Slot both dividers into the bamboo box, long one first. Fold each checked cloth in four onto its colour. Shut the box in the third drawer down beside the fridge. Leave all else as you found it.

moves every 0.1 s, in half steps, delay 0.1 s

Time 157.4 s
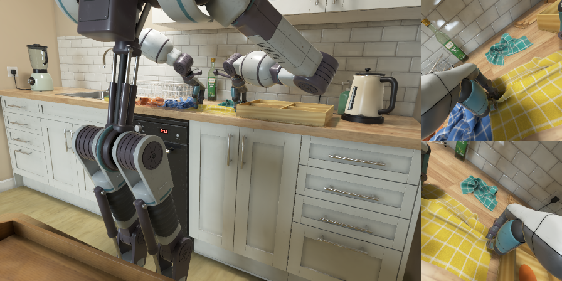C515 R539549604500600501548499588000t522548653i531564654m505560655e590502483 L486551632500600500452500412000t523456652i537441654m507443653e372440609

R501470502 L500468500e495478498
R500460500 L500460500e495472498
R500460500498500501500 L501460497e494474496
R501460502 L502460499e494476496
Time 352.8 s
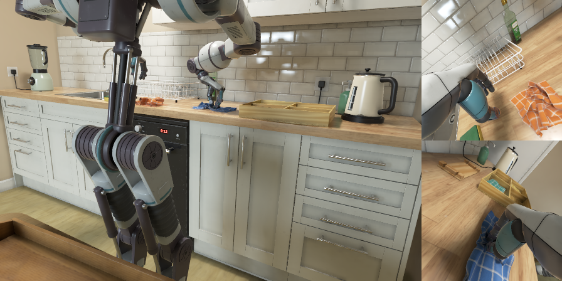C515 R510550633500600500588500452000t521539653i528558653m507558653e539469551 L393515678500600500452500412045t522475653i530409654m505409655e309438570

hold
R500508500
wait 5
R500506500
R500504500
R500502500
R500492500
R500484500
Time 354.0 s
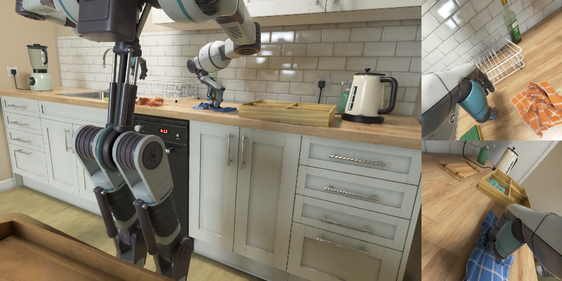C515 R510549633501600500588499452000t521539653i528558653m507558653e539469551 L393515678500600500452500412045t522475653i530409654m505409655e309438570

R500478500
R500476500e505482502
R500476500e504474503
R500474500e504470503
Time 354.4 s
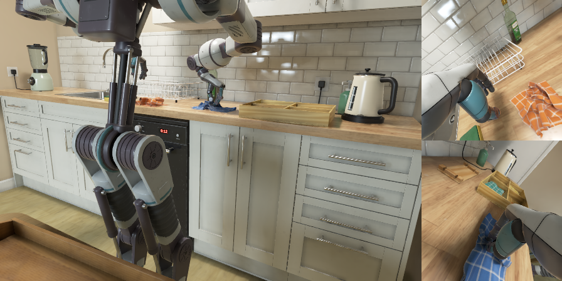C515 R510545633501600500588499452000t520539653i528558653m507556653e541467551 L394515679500600500452500412045t522475653i530409654m505409655e308438570

R500476500e502470504
R500482500e502474504
R498486501e500476504
R500490500e500480504
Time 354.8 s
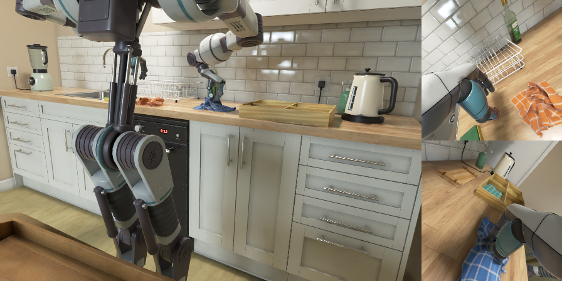C515 R510540633501600500588499452000t520539653i528558653m507556653e541460552 L393515679500600500452500412045t522475653i530409654m505409655e309438570

hold
hold
hold
hold
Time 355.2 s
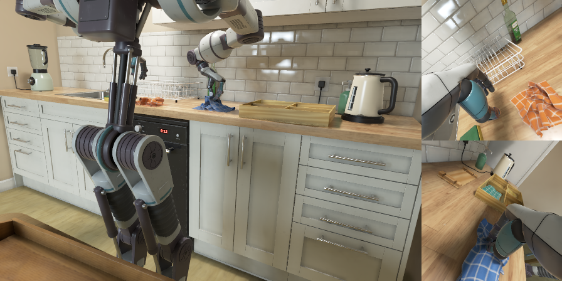C515 R510538633501600500588499452000t520539653i528558653m507556653e541458552 L393515679500600500452500412045t522475653i530409654m505409655e309438570

R498506501
R497512499
R499520498
R502524499
R502528499
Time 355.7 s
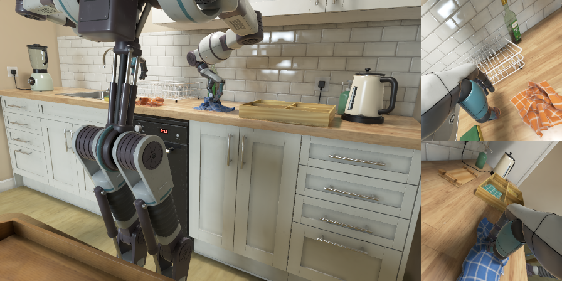C515 R510541632501600499588499452000t520539653i528558653m507556653e541460552 L393515679500600500452500412045t522475653i530409654m505409655e309438570

R501526502
R500520500
R500514500
R500508500
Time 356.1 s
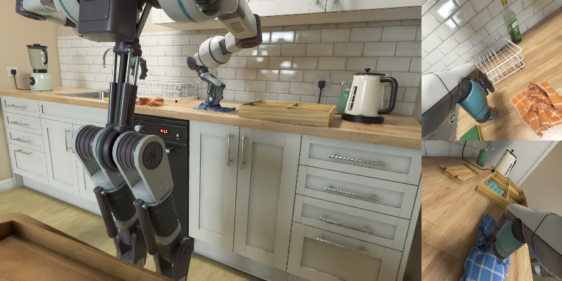C515 R510546633501600499588499452000t520539653i528558653m507556653e540462552 L394515679500600500452500412045t522475653i530409654m505409655e309438570

hold
hold
R500502500t504527491i501485493m500496497
R500506500t502513497i502502501m499509502
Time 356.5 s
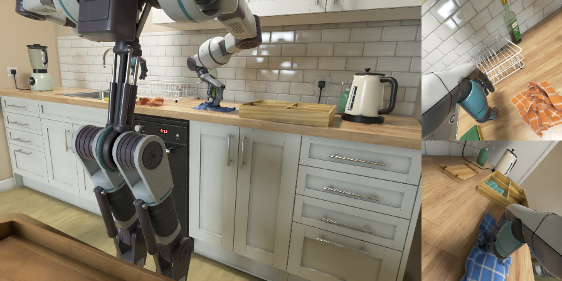C515 R510547633501600500588499452000t520539653i528558653m507556653e540463552 L393515679500600500452500412045t522475653i530409654m505409655e309438570

R500508500t501486502i502529505m498533505
R500506500t501466501i502548502m499546503
R500506500t500462501i501546500m500543500
R500506500t500477499i500527496
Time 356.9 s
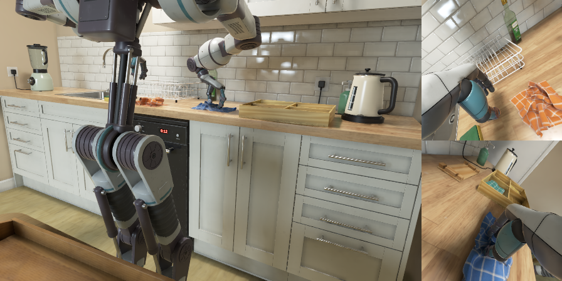C515 R510548633501600500588499452054t521519655i530592659m505594657e539464552 L393515679500600500452500412045t522475653i530409654m505409655e309438570

R500506500i500512497m500510498
R500506500t500499499
hold
hold
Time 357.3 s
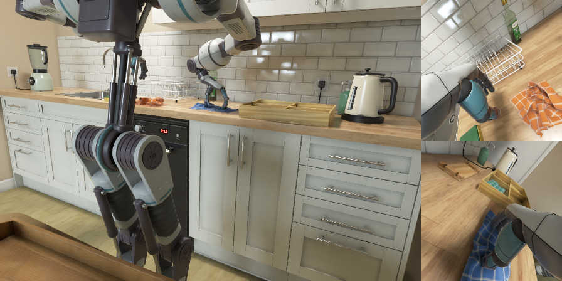C515 R510549633501600500588499452085t521505653i530611654m506610654e539465552 L393515679500600500452500412045t522475653i530409654m505409655e309438570

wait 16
Rt501500501
hold
hold
hold
hold
R500494500
R497488499
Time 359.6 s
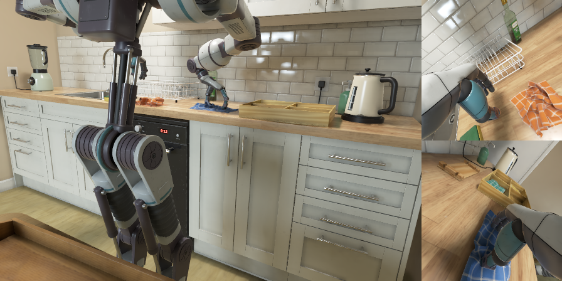C515 R510549633501600500588499452085t522505654i530611654m506610654e539465552 L393515679500600500452500412045t522475653i530409654m505409655e309438570

R496478500i500497500m500499500e502482504
R496474500t500504500i500495500m500498500e502478504
R496474502t499500499i500500501m500501500
R497484499i500502500m500501500
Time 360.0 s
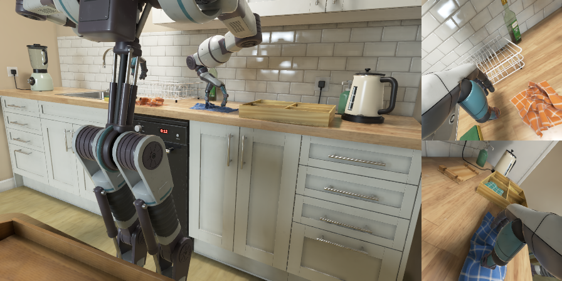C515 R509544633501600500588499452081t522507654i530608655m506609654e540461552 L393515679500600500452500412045t522475653i530409654m505409655e309438570

R499492498
R500498500t500499500
hold
hold
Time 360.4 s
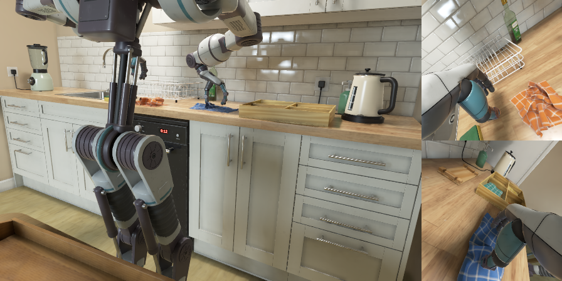C515 R509543633501600500588499452085t521505653i530610654m506610654e540460552 L394515679500600500452500412045t522475653i530409654m505409655e309438570

R496500502t500503500i500497500m500498500
R492500502t500506500i500494500m500495500
R486500503t500509500i500494500m500491500
R479500504t500505500i500494500m500495500e486514503
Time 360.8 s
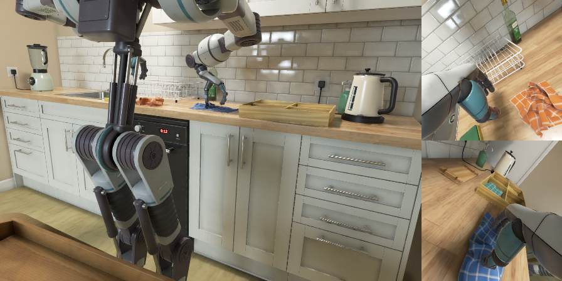C515 R508543633501600500588499452077t521509653i530606654m506607654e539460553 L394515679500600500452500412045t522475653i530409654m505409655e309438570

R476500506t500504500i500494500m500495500e483522502
R476502506t500499500i500499500m500500501e481520503
R476502506t500507500i500496500m500497500
R476500506t500501500i500499500m500499500
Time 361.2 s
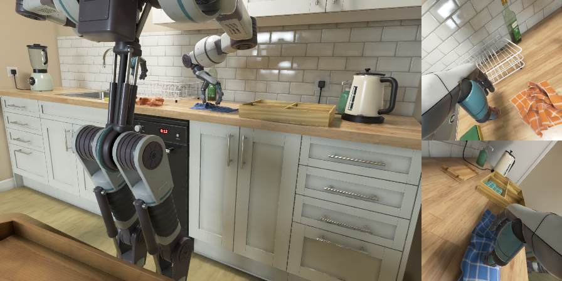C515 R503543634501600499588499452068t521513653i530601654m506602655e536464553 L393515679500600500452500412045t522475653i530409654m505409655e309438570

R479506504t500501500
R486512503t500509499i500493499m500496499
R492518502t500501500i500500501m500498500
R496522500i500501500m500499500
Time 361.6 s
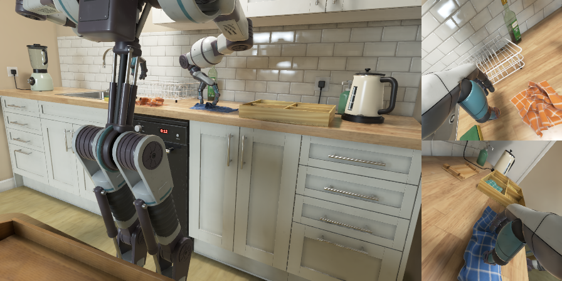C515 R499544635501600499588499452057t521520653i530596654m506599654e532465555 L393515679500600500452500412045t522475653i530409654m505409655e309438570

R500524500
R500522500i500501500
R500516500
R500510500
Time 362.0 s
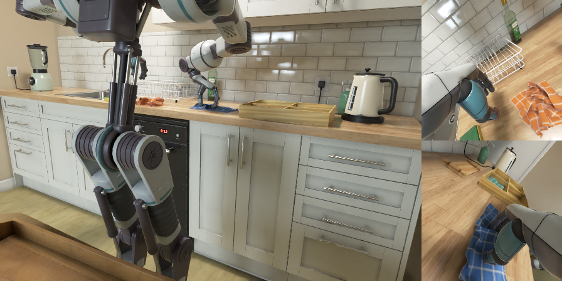C515 R498549635501600499588499452061t521517653i530599655m506599654e530468554 L394515679500600500452500412045t522475653i530409654m505409655e309438570

R500506500
hold
hold
Rt500498500i500501500m500502500
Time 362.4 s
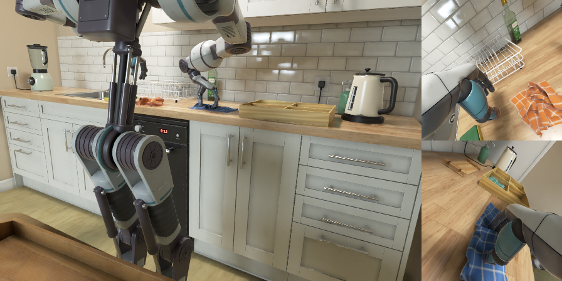C515 R498550635500600500588500452061t521517653i530599655m506599654e530469554 L393515678500600500452500412045t522475653i530409654m505409655e309438570

Rt500493500i500505500m500506500
Rt500488500i500510499m500510500
Rt501484500i500514499m500514500
Rt501481500i500516499m500517500
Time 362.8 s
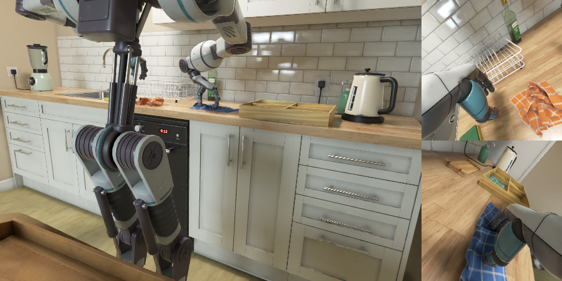C515 R498550635500600500588500452076t521510653i530606654m506606654e530469554 L393515678500600500452500412045t522475653i530409654m505409655e309438570

Rt501481498i500511500m500518499
R502504499t501482498i500507501m500518499
Rt501483496i500506501m500517498
Rt501486495m500516498
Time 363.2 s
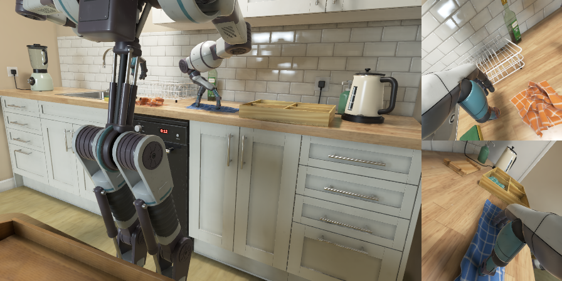C515 R499550635501600500588499452119t522485651i530623655m506630653e530469554 L393515679500600500452500412045t522475653i530409654m505409655e309438570

Rt501490495i500506499m500513498
Rt499502501i500507498m500504500
Rt501508504m500493502
Ri500503499m500490503
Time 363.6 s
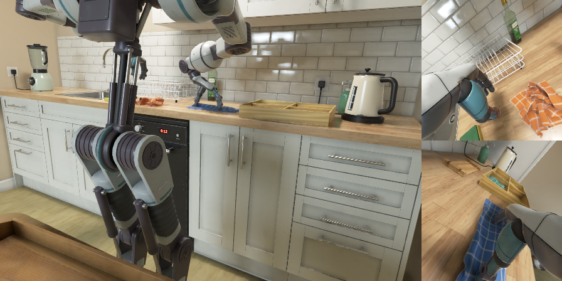C515 R499550635501600500588499452119t522479649i530630653m506641652e530469554 L393515679500600500452500412045t522475653i530409654m505409655e309438570

Rt499506502i500499500m500492502
Rm500496501
Rt498503501m500497500
hold
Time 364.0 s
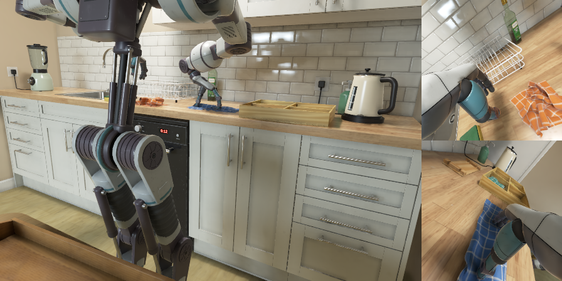C515 R499550635501600500588499452119t522486652i530630653m506632654e530469554 L393515678500600500452500412045t522475653i530409654m505409655e309438570

Rm500498500
hold
R502502499t499502500
hold
R502502499
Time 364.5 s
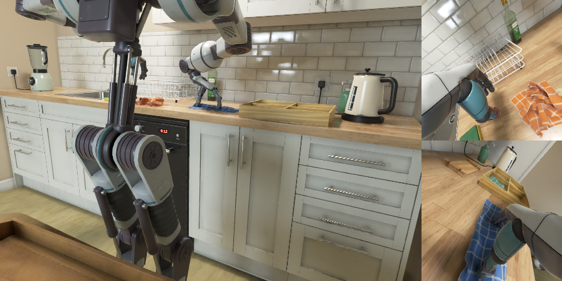C515 R499550635501600500588499452119t521487652i530630653m506630654e530469554 L393515679500600500452500412045t522475653i530409654m505409655e309438570

R502502499
Rm500500501
R502502499
hold
Rt500501500
R502502499t500500499
Rt500501500
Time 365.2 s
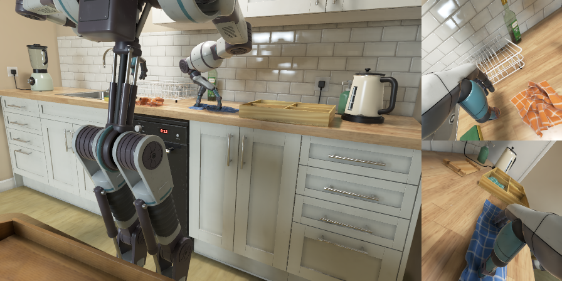C515 R499550634501600499588499452119t521487652i530630653m506630655e531469554 L393515678500600500452500412045t522475653i530409654m505409655e309438570

hold
R502502499t501502501m500501500
Rt501503501
Rt501504501m500501499
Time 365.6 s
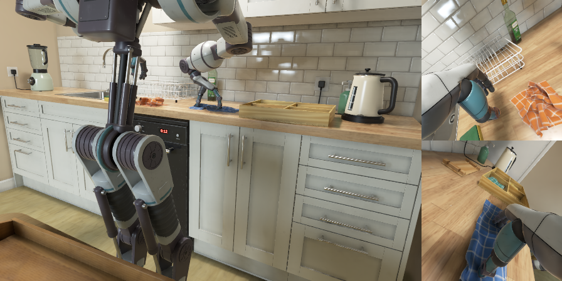C515 R500550634501600499588499452119t521488652i530630653m506630655e531469554 L393515679500600500452500412045t522475653i530409654m505409655e309438570

R503502501
hold
R502502499
R502502499
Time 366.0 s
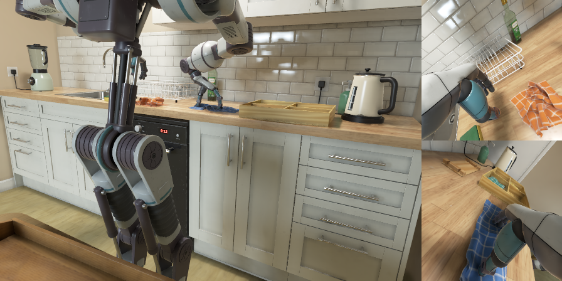C515 R500550634500600500588499452119t522490652i530630653m506631654e532469554 L393515679500600500452500412045t522475653i530409654m505409655e309438570

hold
R502502499
Rt501501500
R502502499
hold
Rm500500501
hold
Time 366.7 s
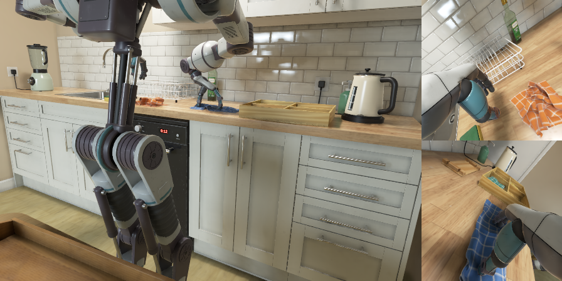C515 R500550634501600500588499452119t522491652i530630653m506631655e532469554 L393515678500600500452500412045t522475653i530409654m505409655e309438570

Rt500501500
Rm500499500
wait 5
Rt500502501
hold
hold
Rt500501500
hold
hold
hold
Rm501500500
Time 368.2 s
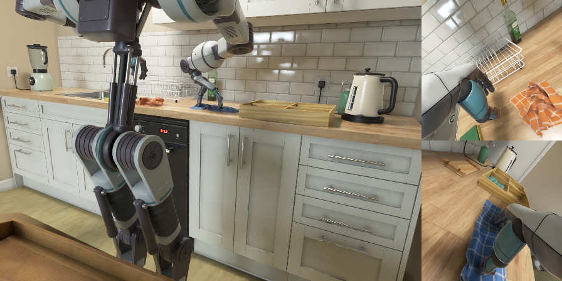C515 R500550634501600500588499452118t522491652i530630653m506630655e532469554 L393515678500600500452500412045t522475653i530409654m505409655e309438570

hold
hold
hold
Rm499500500
hold
hold
hold
hold
Rt499500500
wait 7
Rt500501500
hold
hold
hold
hold
hold
hold
Rm501500500
R500500500
R502492499
R503482501
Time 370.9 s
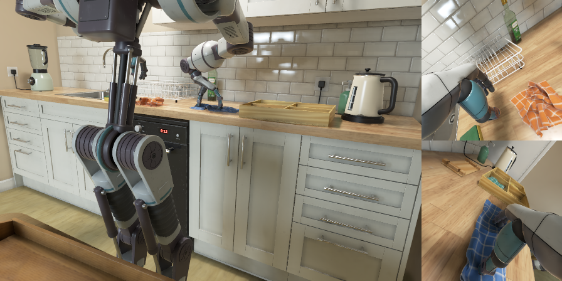C515 R500550634501600500588499452118t522492652i530630653m506630654e532469554 L393515679500600500452500412045t522475653i530409654m505409655e309438570

R503472501t500497500m499500500
R503468501t500495500
R503474501e507480501
R503482501t500498500
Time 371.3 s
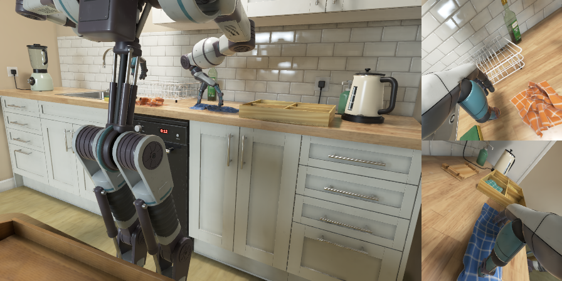C515 R501544634501600500588499452119t522487652i530630653m506630654e534466554 L394515679500600500452500412045t522475653i530409654m505409655e309438570

hold
hold
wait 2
R502500499t500502501i500492502m500497500
R504500498t500506501i500489501m500494500
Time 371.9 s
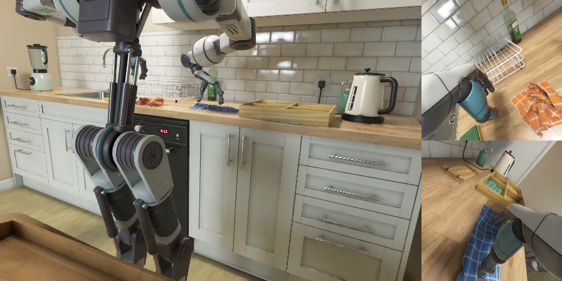C515 R501542634501600500588499452119t522487652i530630653m506630654e534464554 L394515679500600500452500412045t522475653i530409654m505409655e309438570

R510500497t500509501i500487501m500491500
R515500499t500510501i500489500m500490500
R517500498t499510500i500490500m500489500
R517500498t499510500i500490500m500489500
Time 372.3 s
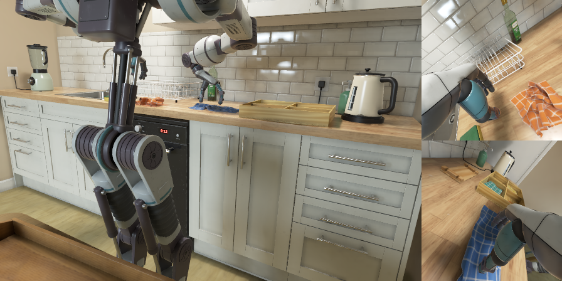C515 R503542634501600500588499452102t522496653i530615655m506621654e536464553 L393515679500600500452500412045t522475653i530409654m505409655e309438570

R517498498t500510500i500495500m500489500e513488498
R517498498t500502500i500499500m500499500e511482499
R517498498t500507500i500494500m500498500e511480499
R517500498t500499500i500498500m500498500e511482499
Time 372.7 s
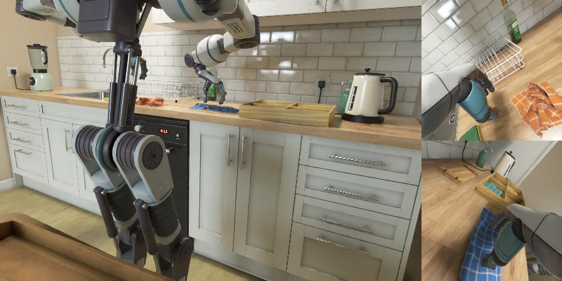C515 R507542633501600500588499452081t521507653i530606655m506609654e539462553 L394515679500600500452500412045t522475653i530409654m505409655e309438570

R517500498t500503500m500495500e512490496
R517498498t500501500i500499500m500499500e512494496
R517498498t501512500i500493500m500498500
R517500498t500500499i500501500
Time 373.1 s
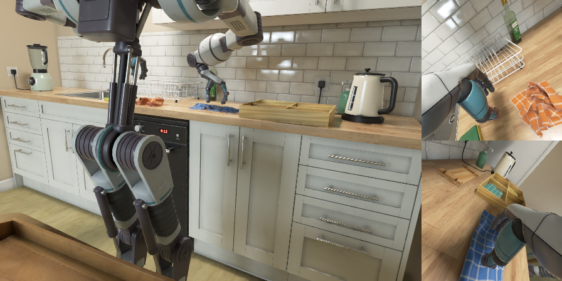C515 R511542633501600500588499452075t521510654i530603655m506607654e542459552 L393515679500600500452500412045t522475653i530409654m505409655e309438570

R513500498t500499500i500502500m500499500
R506500499t500497500i500504500m500498500
hold
Rm500499500
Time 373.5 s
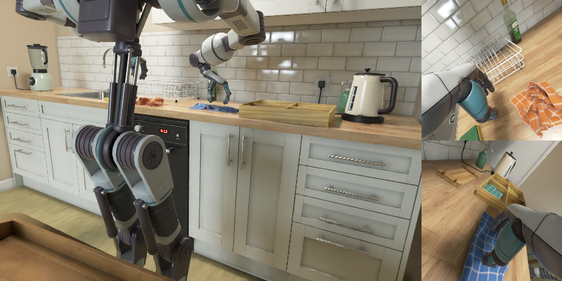C515 R513542632501600500588499452072t522511653i530604655m506605655e543459551 L394515679500600500452500412045t522475653i530409654m505409655e309438570

hold
hold
R499502503500498500500t500503500i500497500m500496500
R497502504500496500500t500505500i500495500m500495500
R494504505500492500500i500495500m500495500
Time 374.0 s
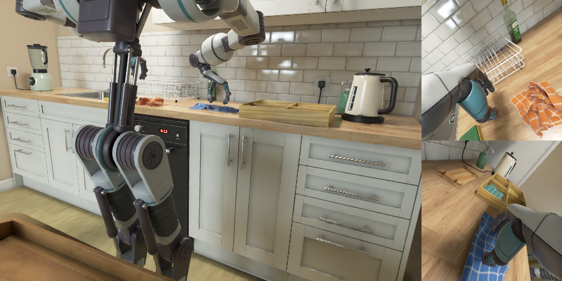C515 R513542633501600500588499453069t522513653i530602655m506602655e543459551 L394515679500600500452500412045t522475653i530409654m505409655e309438570

R491506509500490500500t499500500i500499500m500499500
R489508510500488500500t500506500i500496500m500498500
R489508510500488500500t499500500i500499500m500499500
R493510508500490500500t500502500i500498500m500498500
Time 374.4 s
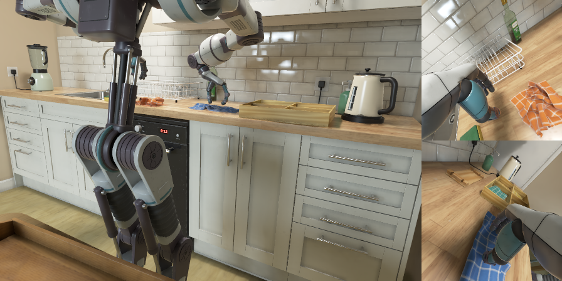C515 R511543634501600499592499460060t521518653i530598655m506599655e541459552 L393515679500600500452500412045t522475653i530409654m505409655e309438570

R495512507500492500500t500499500i500501500m500499500
R498514505
R499514503
R498516501
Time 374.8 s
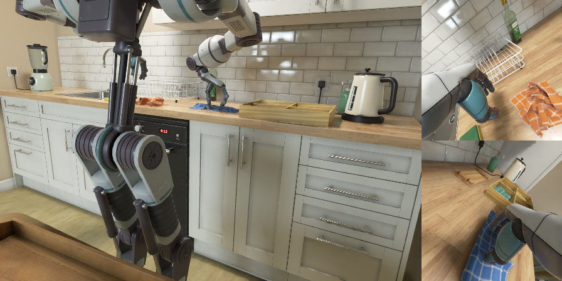C515 R510546636501600499593499464060t521518653i530598655m506598655e539461552 L393515679500600500452500412045t522475653i530409654m505409655e309438570

R497518499
R500518500
R500516500502498499500
R500512500
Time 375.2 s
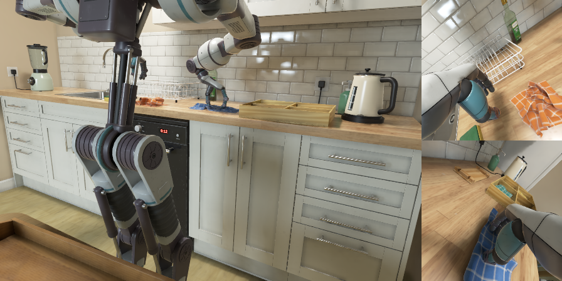C515 R510549636501600500594499465060t521518653i530598655m506598655e539463552 L393515679500600500452500412045t522475653i530409654m505409655e309438570

R500512500500500500500
R500512500
R500512500
Rm500501500
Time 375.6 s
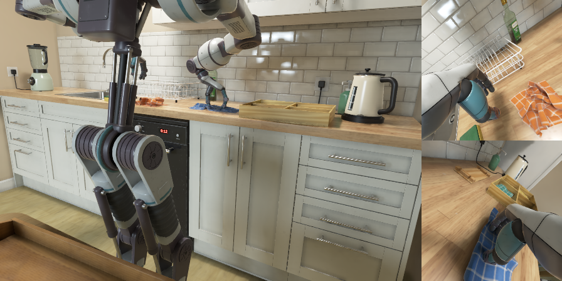C515 R510550636500600500594500465060t521518653i530598655m506598655e539463552 L393515678500600500452500412045t522475653i530409654m505409655e309438570

L501500502
Rt501501500i500498500m500498500
Rt500505500i500495500m500495500
hold
Ri500495500m500495500
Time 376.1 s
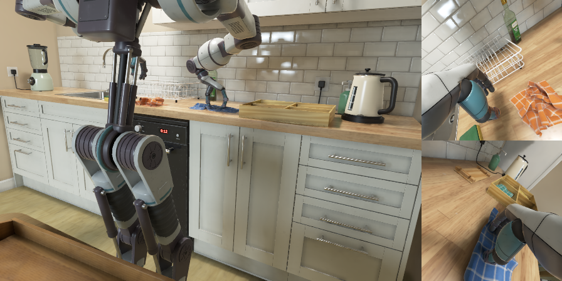C515 R510550636500600500594500465057t521519653i530596655m506595655e539463552 L393515678500600500452500412045t522475653i530409654m505409655e309438570

Ri500495500m500495500
Rt500505500i500495500m500495500
Ri500495500m500495500
Rt501505500i500495500m500495500
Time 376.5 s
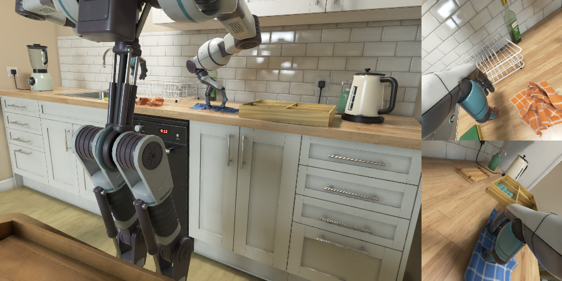C515 R510550636500600500594500465049t521520653i530591655m506589655e539463552 L393515678500600500452500412045t522475653i530409654m505409655e309438570

Rt501505500i500495500m500495500
Rt501506500i500495500m500495500
Ri500495500m500495500
Rt501506500i500495500m500495500
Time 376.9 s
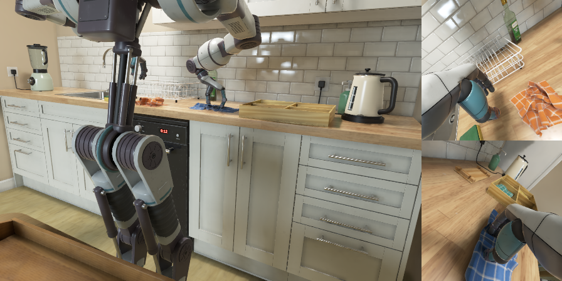C515 R509550636500600500594500465042t521523653i530586655m506584655e539463552 L393515678500600500452500412045t522475653i530409654m505409655e309438570

Rt501506500i500495500m500495500
Rt501507500i500495500m500495500
Rt501507500i500495500m500495500
Rt500507500i500495500m500494500
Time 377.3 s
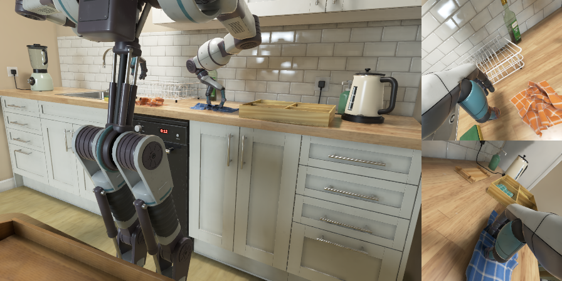C515 R509549636500600500594500465031t521527654i529580655m506577655e539463552 L393515678500600500452500412045t522475653i530409654m505409655e309438570

Rt500508500i500495500m500494500
Rt501508500i500495500m500494500
Rt501508500i500495500m500494500
Rt501502499i500495500m500494499
